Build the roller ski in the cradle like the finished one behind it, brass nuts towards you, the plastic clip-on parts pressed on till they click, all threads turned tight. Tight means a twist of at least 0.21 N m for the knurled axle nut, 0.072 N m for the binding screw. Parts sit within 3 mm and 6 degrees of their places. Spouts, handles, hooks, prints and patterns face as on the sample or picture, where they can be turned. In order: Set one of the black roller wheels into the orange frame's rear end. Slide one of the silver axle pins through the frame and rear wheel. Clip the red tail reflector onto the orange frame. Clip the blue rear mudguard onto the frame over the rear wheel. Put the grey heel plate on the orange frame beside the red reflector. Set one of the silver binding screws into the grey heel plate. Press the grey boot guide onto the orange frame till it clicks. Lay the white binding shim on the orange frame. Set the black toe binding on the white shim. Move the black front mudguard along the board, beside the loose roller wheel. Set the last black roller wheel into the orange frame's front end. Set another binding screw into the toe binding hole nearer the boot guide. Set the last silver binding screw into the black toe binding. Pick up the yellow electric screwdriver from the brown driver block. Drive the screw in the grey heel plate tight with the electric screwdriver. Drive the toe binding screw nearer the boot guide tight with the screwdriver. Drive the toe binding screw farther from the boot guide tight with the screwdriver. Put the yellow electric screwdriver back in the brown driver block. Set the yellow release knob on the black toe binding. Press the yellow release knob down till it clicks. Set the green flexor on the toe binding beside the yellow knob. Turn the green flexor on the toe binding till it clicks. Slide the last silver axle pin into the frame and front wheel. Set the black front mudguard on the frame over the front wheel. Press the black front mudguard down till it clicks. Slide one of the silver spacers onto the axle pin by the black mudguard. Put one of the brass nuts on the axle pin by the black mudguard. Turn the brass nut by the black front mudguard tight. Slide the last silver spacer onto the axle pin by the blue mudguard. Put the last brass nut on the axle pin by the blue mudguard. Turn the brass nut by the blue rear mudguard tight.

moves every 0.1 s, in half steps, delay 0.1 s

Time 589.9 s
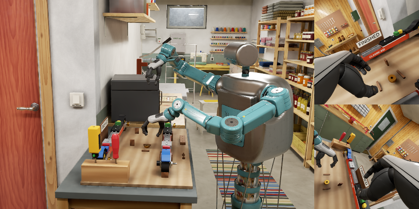C512 R495567706488599488426483435021t515521625i515572625m506544574e542555789 L496624655483595528598518496044t515482625i524424625m506424625e582599591

R500506500500502500500 L478506548474528489500e460452558
L479506550473528491500e461442561
L480508548475528492500e466438567
L480516542480524491500e474450567
L482526534483520494500e481468565
